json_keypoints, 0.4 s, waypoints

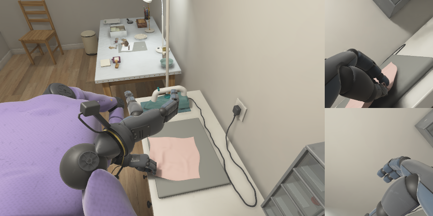R 382 -44 1377, 20 98 -5, 98 -20 -7, 83, tips 17 -11 104, 26 92 107, 7 92 107. L 384 78 867, 55 -10 -83, -81 15 -56, 0, tips 16 -35 106, 26 -46 107, 7 -46 107. Camera 339 -396 1652, 14 74 -66, 98 -20 -1
{"right": {"points": [358.2, -161.7, 1382.6, 331.8, -33.9, 1380.6, 432.1, -54.6, 1373.6], "thumb": [16.7, -10.8, 104.2], "index": [26.3, 91.8, 106.6], "middle": [7.2, 91.8, 106.6]}, "left": {"points": [317.4, 91.0, 965.8, 375.7, 79.9, 861.0, 391.9, 76.9, 872.3], "thumb": [15.7, -35.0, 106.1], "index": [26.3, -45.6, 107.1], "middle": [7.2, -45.6, 107.1]}}

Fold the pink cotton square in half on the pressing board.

{"right": {"points": [358.0, -162.0, 1382.3, 331.7, -34.1, 1380.5, 431.9, -54.8, 1373.8]}, "left": {"points": [357.7, 91.1, 995.4, 396.4, 84.1, 881.6, 414.4, 80.7, 889.7], "thumb": [17.3, -46.5, 102.2], "index": [26.3, -37.9, 103.4], "middle": [7.2, -41.9, 105.4]}}
